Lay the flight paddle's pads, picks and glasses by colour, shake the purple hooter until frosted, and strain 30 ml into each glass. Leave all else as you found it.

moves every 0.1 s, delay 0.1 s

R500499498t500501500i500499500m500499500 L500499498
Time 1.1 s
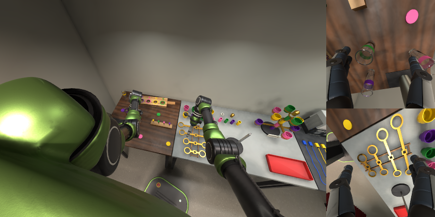C553 R554702355500600500552500586126t500425646i512574647m488574647e559623287 L440725389500600500448500414126t500575645i512426647m488426647e456643321 E531554

R501499500503499500500t500509500i500491500m500491500 L502497499502502499500
R503499503507497501500t500512500i500488500m500488500 L506493499505505498500
R508498507516492502500t500511500i500489500m500489500 L515485499510511495500
R515494510525485503500t500510499i500490499m500490499 L526475496514518493500t500499500i500501500m500501500
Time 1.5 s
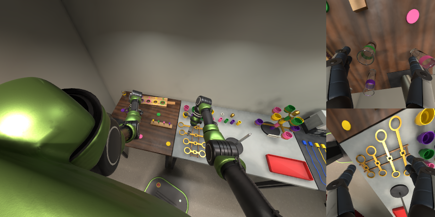C553 R554702356499600504550497587111t500435646i512563647m488563647e559624285 L442724389502600503446503416126t500575645i512426647m488426647e456644319 E531554

R521488507532478503500t500511500i500489500m500489500 L540465490516527491500t500491500i500509500m500509500
R526481501535473502500t500511500i500489500m500489500 L552456483516535490500t500488500i500512500m500512500
R530474491535469499500t500512500i500488500m500488500 L561452478514541491500t500489500i500511500m500511500
R534468481533466496500t500511500i500489500m500489500 L567451476512544492500t500489500i500511500m500511500
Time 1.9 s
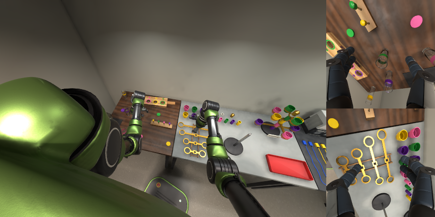C553 R561698360490592537528467590086t500448646i512551647m488551647e561638271 L455712387515597517424523439112t500565646i512436647m488436647e460652304 E531554

R538464470531464491500t500511500i500489500m500489500 L569453474510545494500t500489500i500511500m500511500
R541462459527463487500t500511500i500488500m500488500 L571455472508546496500t500489500i500511500m500511500
R545463448523463484500t500505500i500496500m500496500 L571457471507547497500t500489500i500511500m500511500
R549465440518464481500t500521495i500484497m500484497 L572458470506547498500t500489500i500511500m500511500
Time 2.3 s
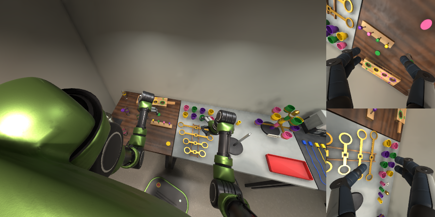C553 R573687352478577560489437576060t500461646i512538647m488538647e563649252 L478697380530594517406532487087t500553646i512449647m488449647e463655290 E531554

R552469434513467479500t500502500i500498500m500498500 L571460469506547499500t500489500i500511500m500511500
R553473432508471478500t500519495i500484497m500484497 L571461468505547500500t500489500i500511500m500511500
R553477430503475478500t500494502i500503501m500503501 L571463468506547502500t500488498i500510499m500510499
R552480430499478479500t500495501 L571463469506547502500t500497500i500503500m500503500
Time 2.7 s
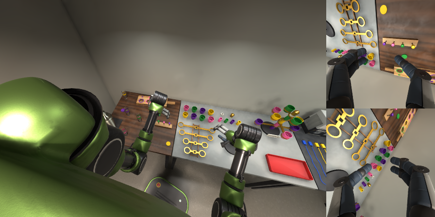C553 R590676331472573562449434555035t500475643i512527645m488527645e563655235 L502684370536593504413531539061t500539646i512461647m488461647e465656286 E531554

R552483429496481480500 L571464469506547503500t500488498i500509499m500509499
R552485429494483481500 L570464469506547504500t500502500i500499500m500499500
R551486428491486482500 L570463469507546504500i500499500m500499500
R550487427489488482500 L570463468508546505500t500506501
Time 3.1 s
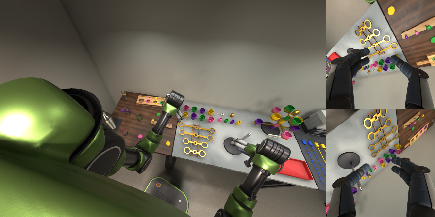C553 R608671308476581554425450543049t500466645i512533647m488533647e562657225 L526672360530595493445524580049t500533645i512467646m488467646e471655288 E531554

R548487426487490484500 L570462468508546506500
R546487425485491485500 L570461468509546507500
R544487424484493487500 L569460469510546507500
R543486424483494488500 L568459469510545508500
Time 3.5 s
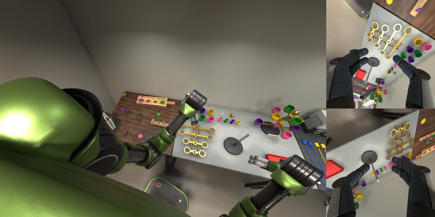C553 R624667283487591539412470538049t500466645i512533647m488533647e561657221 L549660350518598489493512599056t500537646i512465646m488465646e483652292 E531554

R540485423482495490500 L563460471511542508500
R538484422481496491500 L556463473510537508500
R533484423480497493500 L544470478509529507500
R529484426481498495500 L531477484506521505500
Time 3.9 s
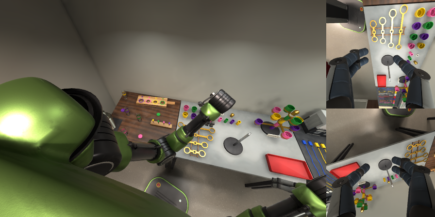C553 R638662257496598520408488537049t500466645i512533647m488533647e562657220 L569647341504600496538502592056t500537646i512465646m488465646e499646294 E531554

R522486439483498496500 L517485491504513502500
R515488455487499498500 L507492496
R508492473492499499500
hold
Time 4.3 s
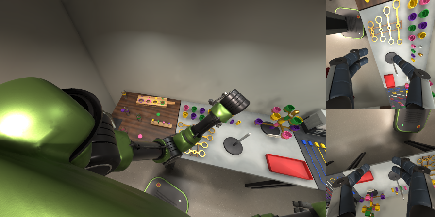C553 R645658238499600503407498536049t500466645i512533647m488533647e565657220 L575642338500600500552500586056t500537646i512465646m488465646e506642294 E531554

hold
hold
R499499499
hold
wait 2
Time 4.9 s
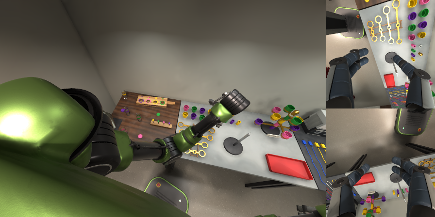C553 R646658235500600500407499536049t500466645i512533647m488533647e567656219 L576642338500600500552500586056t500537646i512465646m488465646e506642294 E531554

R497499500 L497499499
R497498500 L496499499
hold
hold
hold
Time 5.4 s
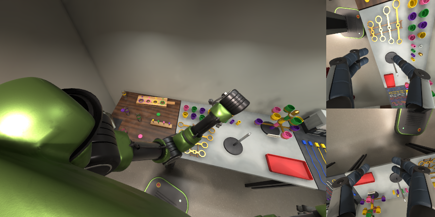C553 R646658235500600500407499536049t500466645i512533647m488533647e567656219 L575642338500600500552500586056t500537646i512465646m488465646e506642294 E531554

hold
B501503504
B502513516
B503526533
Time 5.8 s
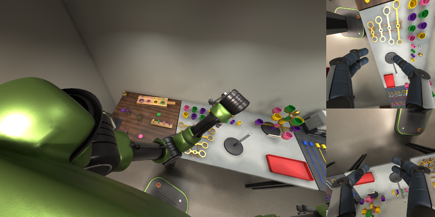C553 R646658236499600501407499536049t500466645i512533647m488533647e566656220 L575642338500600500552500586056t500537646i512465646m488465646e506642295 E531554

R494497504499500499500 B504539549
B506548560
B506552566
B506552566
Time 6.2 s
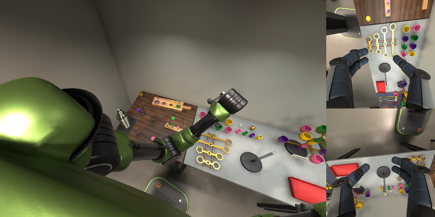C553 R644657237500600500407500536049t500466645i512533647m488533647e567656217 L574642339500600500552500586056t500537646i512465646m488465646e508642293 E531554

B505548560
B504539550
B503527536
B502514519
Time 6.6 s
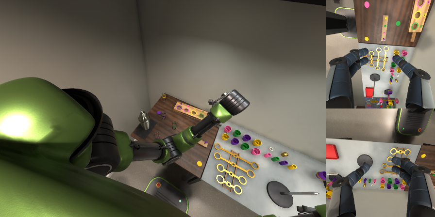C554 R647657234500600499407501536049t500466645i512533647m488533647e569656215 L576642336501600500552500586056t500537646i512465646m488465646e510642290 E531554

B502506510
B507509515
B516518529
B523529543
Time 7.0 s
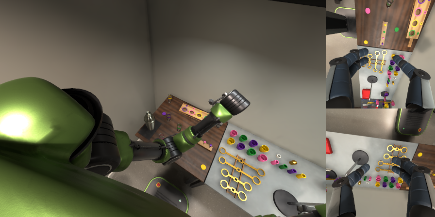C553 R646658237499600501407499536049t500466645i512533647m488533647e566657221 L575642339500600501552499586056t500537646i512465646m488465646e506642296 E531554

B528537555
B532544564
B535548570
B536550572
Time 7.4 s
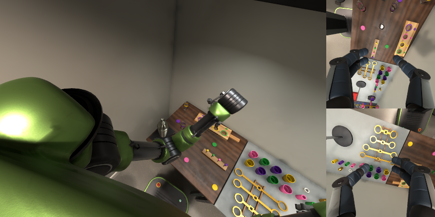C553 R645657236500600500407500536049t500466645i512533647m488533647e566656214 L574643339500600500552500586056t500537646i512465646m488465646e507642291 E531554

R500500493 L500497493 B535548572
B532545568
B528540561
B524533551
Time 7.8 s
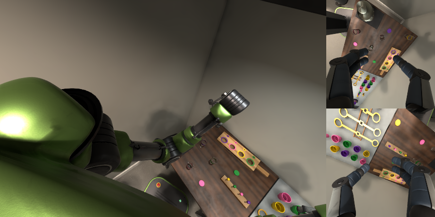C553 R646658235500600500407500536049t500466645i512533647m488533647e567656214 L575642337500600500552500586056t500537646i512465646m488465646e508642290 E531554

B519525539
B513516525
B506507510
hold
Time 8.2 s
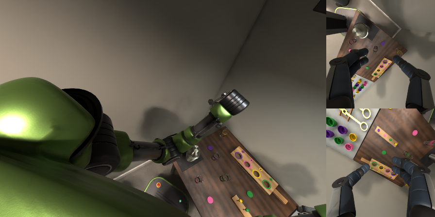C554 R646657234500600499407501536049t500466645i512533647m488533647e568656216 L575642336501600500552500586056t500537646i512465646m488465646e508642291 E531554

hold
hold
hold
hold
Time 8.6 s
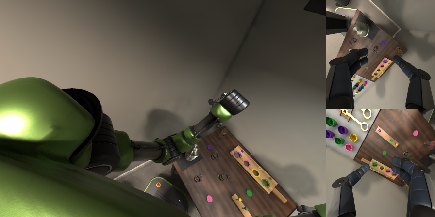C553 R646658236500600500407500536049t500466645i512533647m488533647e566657221 L575642338500600501552499586056t500537646i512465646m488465646e505642296 E531554

hold
hold
R499499497
hold
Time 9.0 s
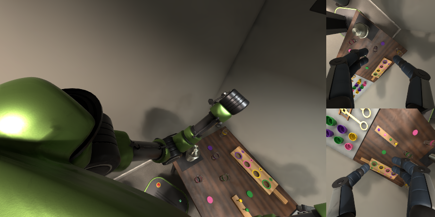C553 R646657235500600500407500536049t500466645i512533647m488533647e567656219 L575642338500600500552500586056t500537646i512465646m488465646e506642293 E531554

hold
hold
hold
hold
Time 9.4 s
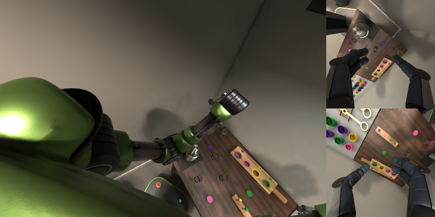C553 R646658236500600500407500536049t500466645i512533647m488533647e566656220 L575642338500600500552500586056t500537646i512465646m488465646e506642295 E531554

R498503500e501504500 L498503500e500504500
R498510499e501510500 L498510499e501510500
R499518498e500519500 L498518498e500519500
R499526499e499524500 L499526499e499525500
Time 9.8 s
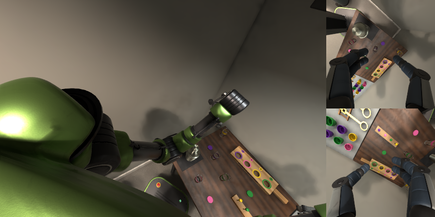C553 R646658235500600500407500536049t500466645i512533647m488533647e566656219 L575642338500600500552500586056t500537646i512465646m488465646e506641294 E531554

R499531500e497527499 L499531500e498528499
R498530500e498527499 L498531500e498528500
R498528500e499527500 L498528500e499527500
R498527500e500527500 L498527499e500527500
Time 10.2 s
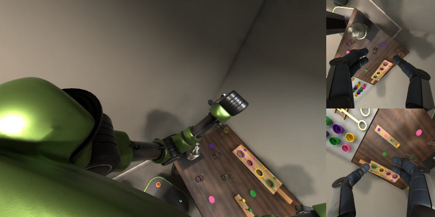C553 R646659235500600500407500536049t500466645i512533647m488533647e565655219 L575644338500600500552500586056t500537646i512465646m488465646e505641294 E531554

R498526499e501527500 L498526499e501527500
R498526499e501527500 L498526499e501527501
R499526499e501527500 L498526500e501527501
R499525500e501527501 L499526500e501526501
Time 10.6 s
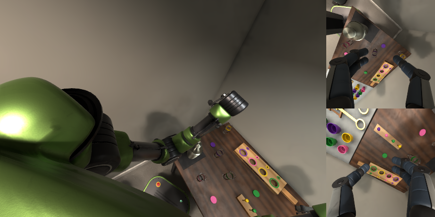C553 R646659235500600500407500536049t500466645i512533647m488533647e565655219 L575644338500600500552500586056t500537646i512465646m488465646e505642294 E531554

R499524500e502527501 L499524500e501526501
R498519500e505526502 L499520500e504524502
R498512500e505519502 L498512499e504517502
hold
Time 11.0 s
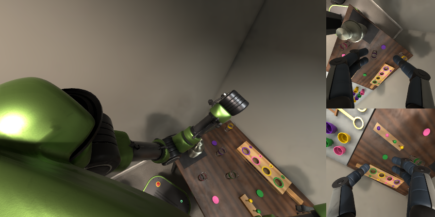C553 R646658235500600500407500536049t500466645i512533647m488533647e566655219 L575643338500600500552500586056t500537646i512465646m488465646e505641294 E531554

hold
hold
hold
E489501
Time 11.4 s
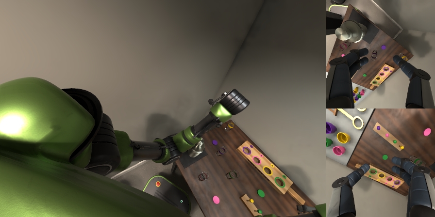C553 R646657235500600500407500536049t500466645i512533647m488533647e567656220 L575642338500600500552500586056t500537646i512465646m488465646e506642294 E531554

E463505
E429509
L499500500 E398514
E379516
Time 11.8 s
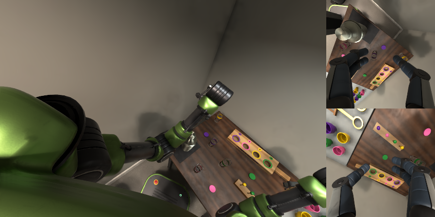C555 R643657262500600500402500519049t500466645i512533647m488533647e568656232 L555642350500600500535500594056t500537646i512465646m488465646e495642294 E521555

E375517
E387515
E414511
hold
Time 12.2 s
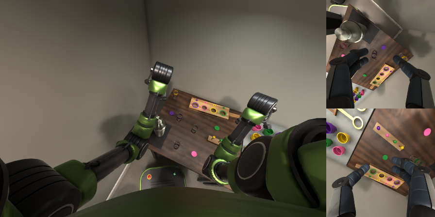C559 R611656329500600500405500468049t500466645i512533647m488533647e560655266 L491641363500600500485500599056t500537646i512465646m488465646e466640285 E492559

hold
hold
hold
hold
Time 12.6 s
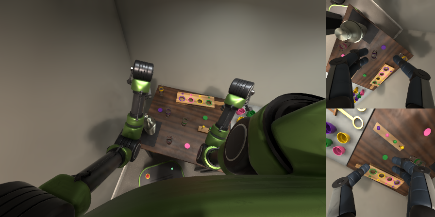C559 R599656342500600500410500457049t500466645i512533647m488533647e556655273 L476640361500600500473500596056t500537646i512465646m488465646e460640280 E485560

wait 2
R508499498t500501500i500499500m500499500
R517499495500501500500t500508499i500493499m500493499
R530506485500503500500t500502500i500498500m500498500
R539515473500505500500t500511498i500491499m500491499
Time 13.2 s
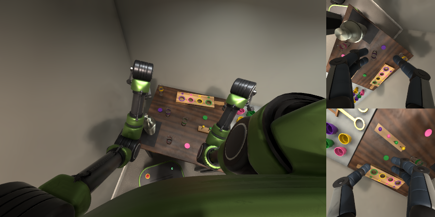C559 R602656342500600500410500457043t500470645i512530646m488530646e557655274 L476641361500600500473500596056t500537646i512465646m488465646e460640280 E485560

R539527460500507500500t500498501i500501501m500501501
R532535452500508499500
R522541446500509499500
R515543445500509499500i500502500m500502500
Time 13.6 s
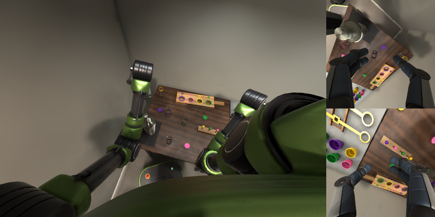C559 R614665329499600500407499464042t500470645i512529647m488529647e555655267 L475640361500600500473500596056t500537646i512465646m488465646e460640280 E485560

R509545444500510499500
R504546444500510499500
R499547444500510499500
R494547444500510500500
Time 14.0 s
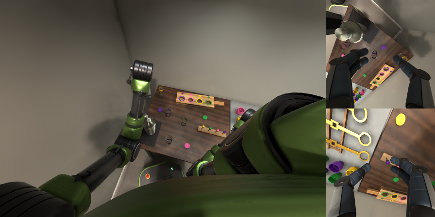C559 R618680312500600500403500475044t500469646i512530647m488530647e543655254 L475641361500600500473500596056t500537646i512465646m488465646e460640280 E485560

R488546444500510500500
R482545445500509500500
R474542449500508499500
R468538454500507499500
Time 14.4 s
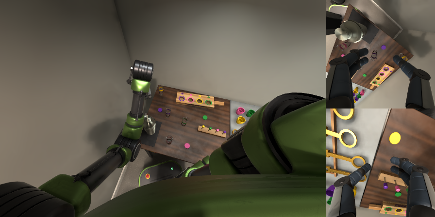C559 R614695294499600500401499486044t500469646i512530647m488530647e527651246 L476641361500600500473500596056t500537646i512465646m488465646e460640281 E485560

R468528465
R473518476500503500500
R483509487
R492504494499501500500
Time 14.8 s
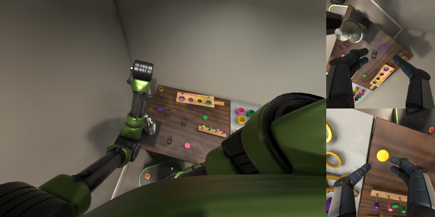C559 R605705283500600501400500491044t500469646i512530647m488530647e512645241 L476641361500600500473500596056t500537646i512465646m488465646e460640281 E485560

hold
hold
hold
hold
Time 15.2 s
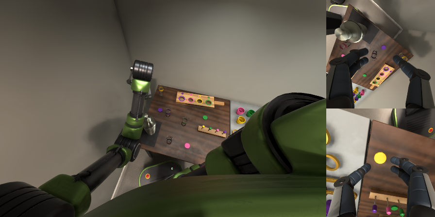C559 R604705282500600500400500492044t500469646i512530647m488530647e510644240 L476641361500600500473500596056t500537646i512465646m488465646e460640281 E485560

hold
hold
R500500500
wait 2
R500500499
hold
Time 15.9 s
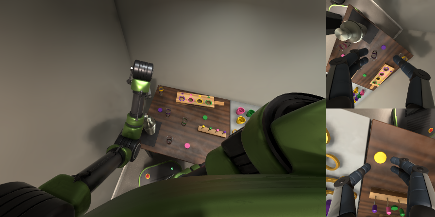C559 R604705282500600500400500491044t500469646i512530647m488530647e510644240 L476641361500600500473500596056t500537646i512465646m488465646e460640281 E485560

hold
R500507499
R500515499501500500500
R500522499
R500525499
R500524499
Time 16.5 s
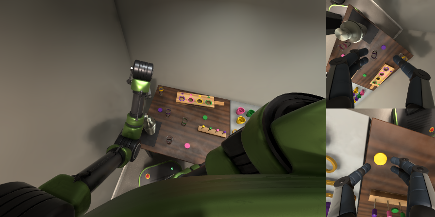C559 R604709282500600500400500492044t500469646i512530647m488530647e511644240 L476641361500600500473500596056t500537646i512465646m488465646e460640281 E485560

R500520498
R500515498
R500510499
R500506499
